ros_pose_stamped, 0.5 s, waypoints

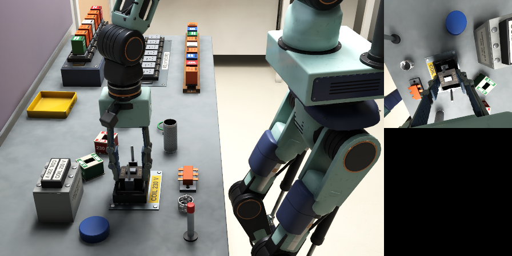R 486 181 846, 0 0 -100, 98 -20 0, 47. Base. Camera 527 1031 1451, -17 -84 -51, -98 20 0
pose: {position: {x: 0.4859, y: 0.1807, z: 0.8464}, orientation: {x: -0.775, y: -0.633, z: 0.001, w: 0.000}}
gripper: {position: 0.0475}
base: {forward: 0.0000, left: 0.0000, turn_left: 0.000}

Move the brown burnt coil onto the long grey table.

pose: {position: {x: 0.4860, y: 0.1807, z: 0.8465}, orientation: {x: -0.774, y: -0.633, z: 0.001, w: 0.000}}
gripper: {position: 0.0385}
